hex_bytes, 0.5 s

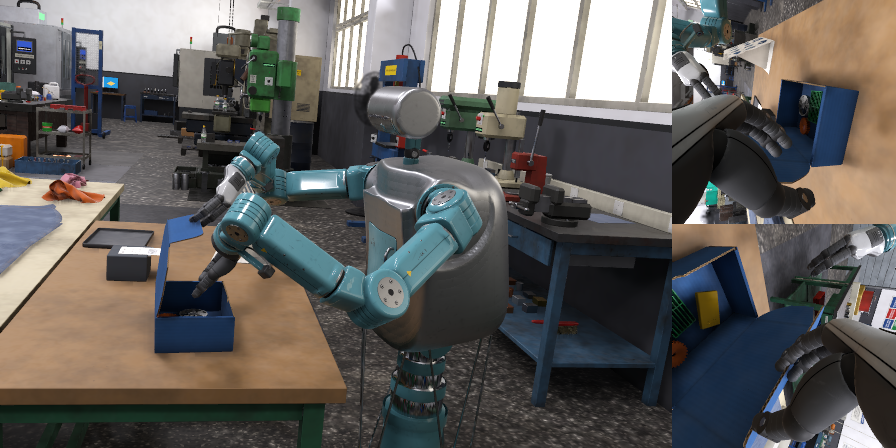R -292 315 1488, -74 67 5, 8 17 -98, 51, tips 16 14 124, 23 79 126, 3 80 126. L -220 385 1185, -56 82 10, -8 6 -99, 50, tips 15 -14 124, 21 -79 125, 4 -79 125. Base. Camera 577, 2 20 98, 100 -9 0

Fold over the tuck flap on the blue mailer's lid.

9618729C480080080073C8008008008008008008008008008008008008008008007A0800800800800800800800800800800800800
